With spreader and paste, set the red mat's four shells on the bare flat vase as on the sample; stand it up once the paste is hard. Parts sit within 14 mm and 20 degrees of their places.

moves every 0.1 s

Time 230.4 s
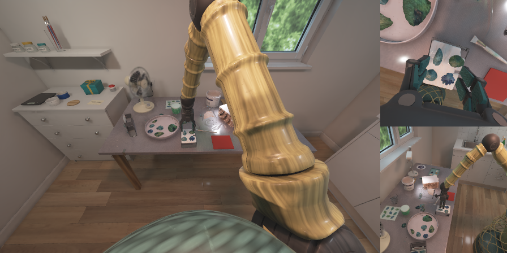C543 R493654414500600500600500506070e510497349 E476542

hold
hold
hold
hold
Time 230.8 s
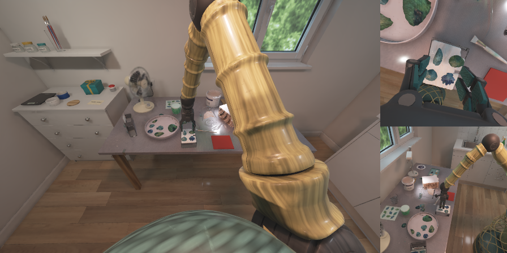C543 R493654414500600500600500506070e510497349 E476542

hold
hold
hold
hold
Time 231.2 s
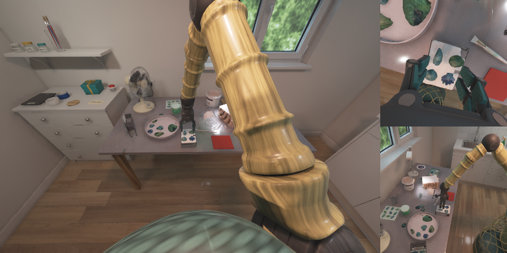C543 R493654414500600500600500506070e510497349 E476542

hold
hold
hold
hold
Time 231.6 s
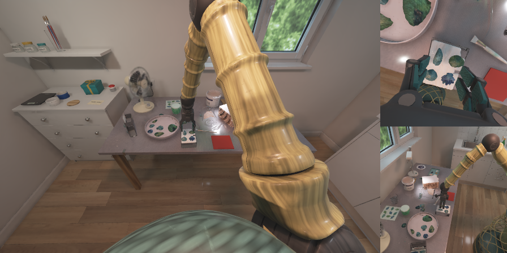C543 R493654414500600500600500506070e510497349 E476542

hold
hold
hold
hold
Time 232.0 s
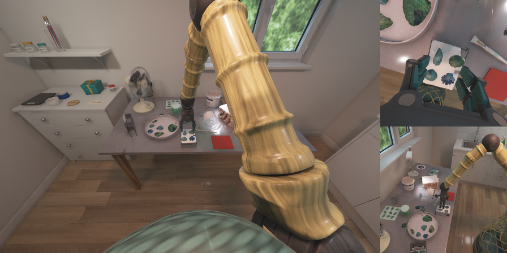C543 R493654414500600500600500506070e510497349 E476542

hold
hold
hold
hold
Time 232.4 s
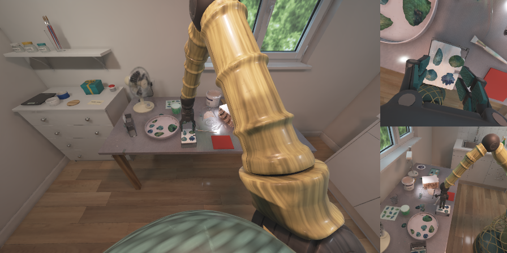C543 R493654414500600500600500506070e510497349 E476542

hold
hold
hold
hold
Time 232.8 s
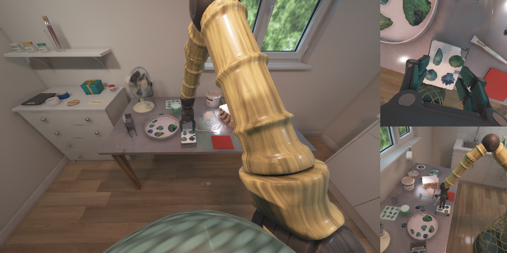C543 R493654414500600500600500506070e510497349 E476542

hold
hold
hold
hold
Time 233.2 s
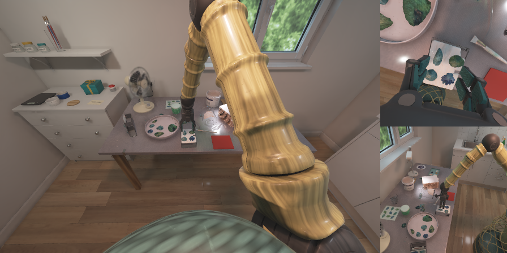C543 R493654414500600500600500506070e510497349 E476542

hold
hold
hold
hold
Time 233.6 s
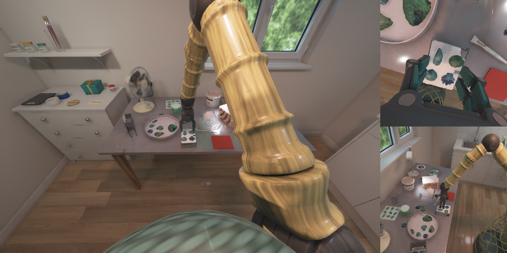C543 R493654414500600500600500506070e510497349 E476542

hold
hold
hold
hold
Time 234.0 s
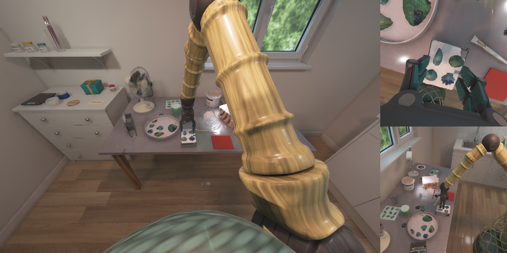C543 R493654414500600500600500506070e510497349 E476542

hold
hold
hold
hold
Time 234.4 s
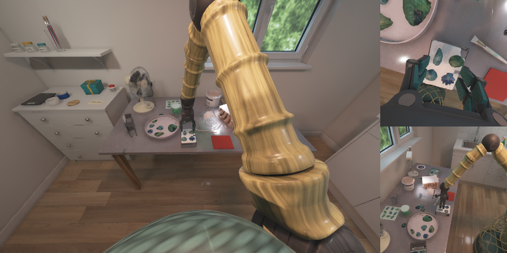C543 R493654414500600500600500506070e510497349 E476542

hold
hold
hold
hold
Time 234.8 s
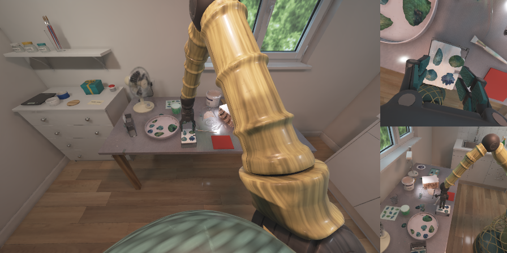C543 R493654414500600500600500506070e510497349 E476542

hold
hold
hold
hold
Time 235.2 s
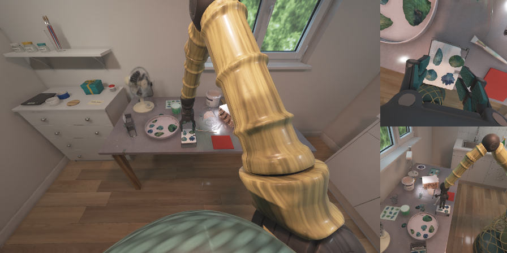C543 R493654414500600500600500506070e510497349 E476542

hold
hold
hold
hold
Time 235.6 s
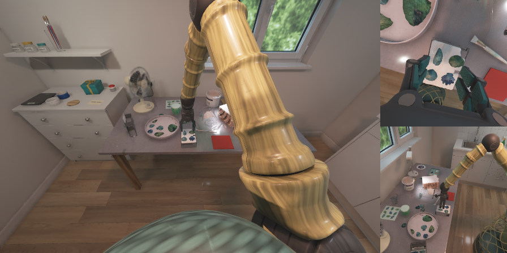C543 R493654414500600500600500506070e510497349 E476542

hold
hold
hold
hold
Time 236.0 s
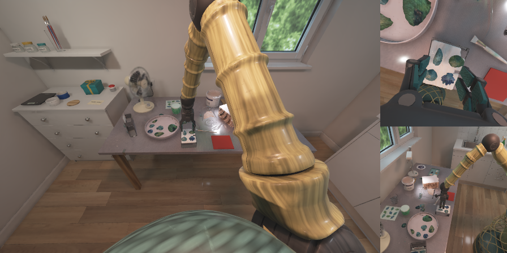C543 R493654414500600500600500506070e510497349 E476542

hold
hold
hold
hold
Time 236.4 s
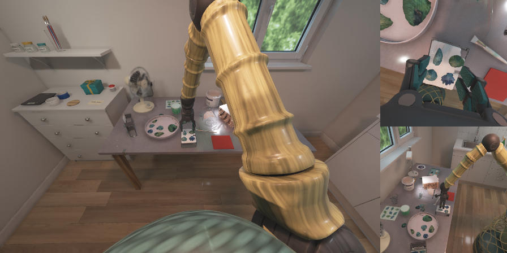C543 R493654414500600500600500506070e510497349 E476542

hold
hold
hold
hold
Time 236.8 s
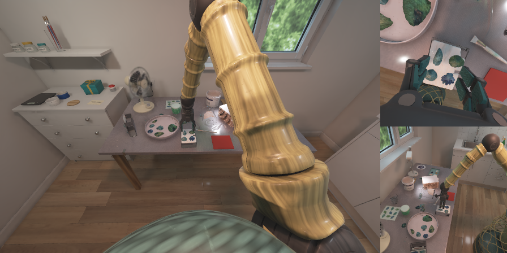C543 R493654414500600500600500506070e510497349 E476542

hold
hold
hold
hold
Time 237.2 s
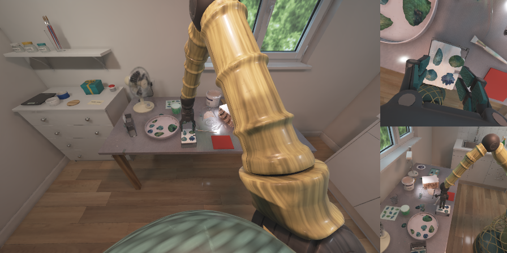C543 R493654414500600500600500506070e510497349 E476542

hold
hold
hold
hold
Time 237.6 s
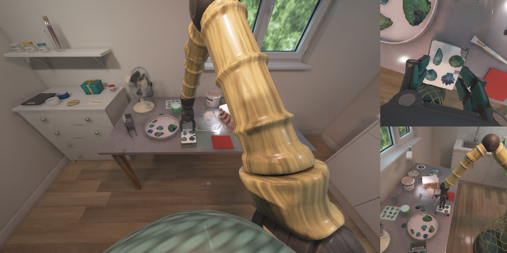C543 R493654414500600500600500506070e510497349 E476542

hold
hold
hold
hold
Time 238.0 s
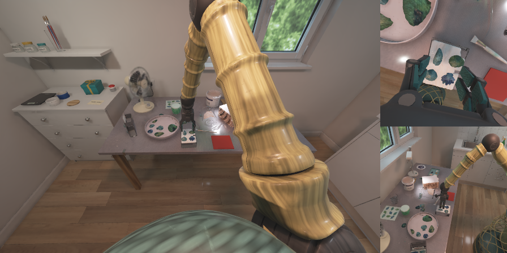C543 R493654414500600500600500506070e510497349 E476542

hold
hold
hold
hold
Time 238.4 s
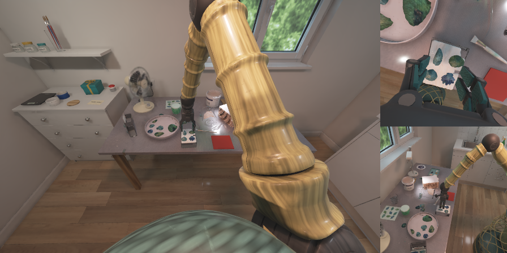C543 R493654414500600500600500506070e510497349 E476542

hold
hold
hold
hold
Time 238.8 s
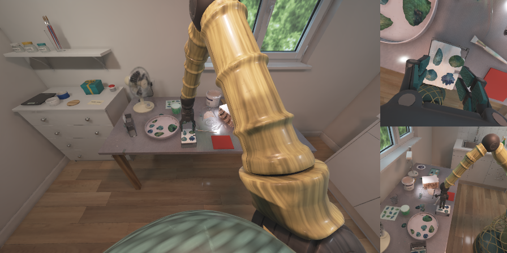C543 R493654414500600500600500506070e510497349 E476542

hold
hold
hold
hold
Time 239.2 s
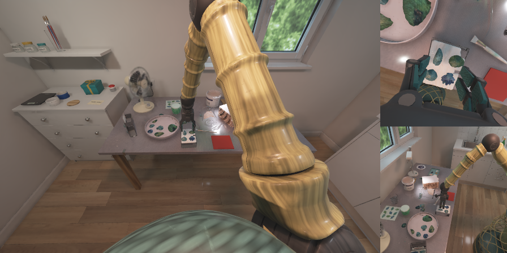C543 R493654414500600500600500506070e510497349 E476542

hold
hold
hold
hold
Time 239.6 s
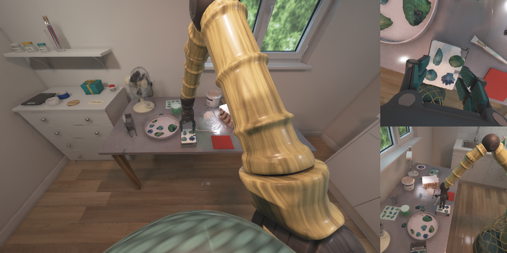C543 R493654414500600500600500506070e510497349 E476542

hold
hold
hold
hold
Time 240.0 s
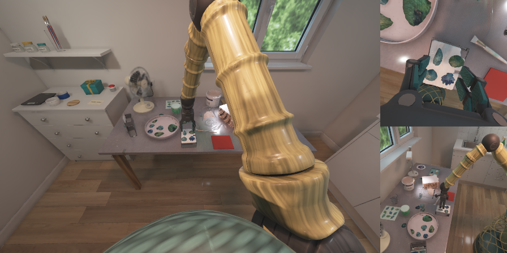C543 R493654414500600500600500506070e510497349 E476542

hold
hold
hold
hold
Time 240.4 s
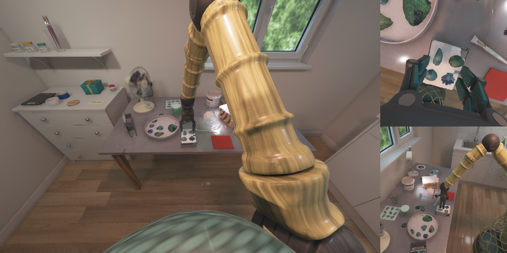C543 R493654414500600500600500506070e510497349 E476542

hold
hold
hold
hold
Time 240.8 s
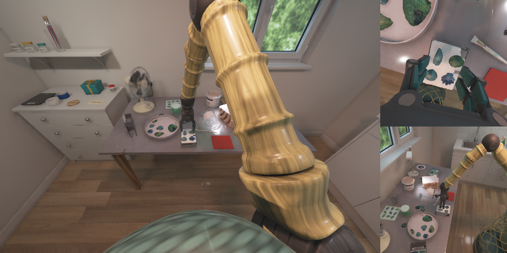C543 R493654414500600500600500506070e510497349 E476542

hold
hold
hold
hold
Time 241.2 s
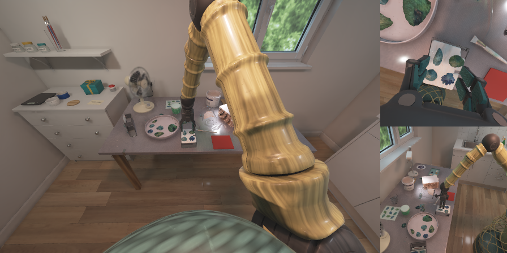C543 R493654414500600500600500506070e510497349 E476542

hold
hold
hold
hold
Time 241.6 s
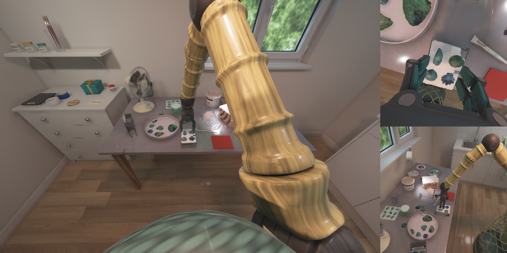C543 R493654414500600500600500506070e510497349 E476542

hold
hold
hold
hold
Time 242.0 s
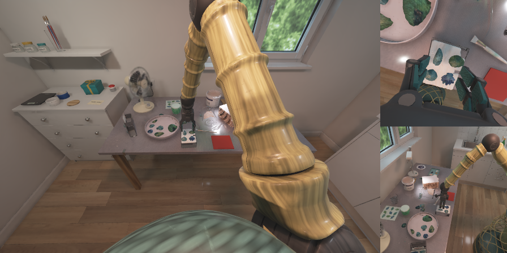C543 R493654414500600500600500506070e510497349 E476542

hold
hold
hold
hold
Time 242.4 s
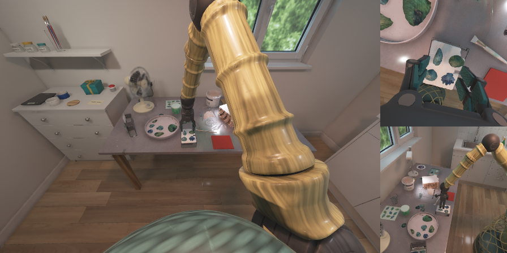C543 R493654414500600500600500506070e510497349 E476542

hold
hold
hold
hold
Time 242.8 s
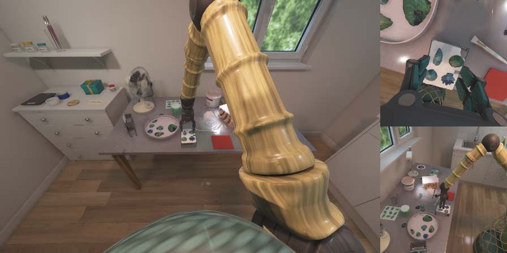C543 R493654414500600500600500506070e510497349 E476542

hold
hold
hold
hold
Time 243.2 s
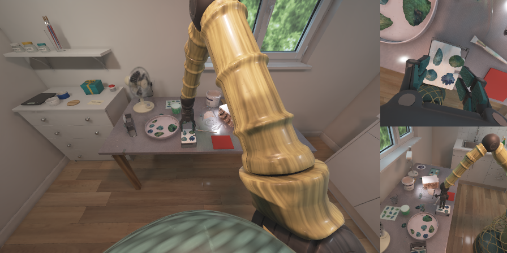C543 R493654414500600500600500506070e510497349 E476542

hold
hold
hold
hold
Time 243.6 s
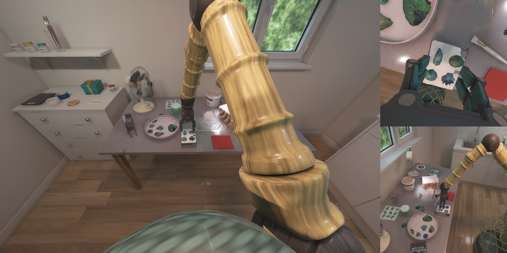C543 R493654414500600500600500506070e510497349 E476542

hold
hold
hold
hold
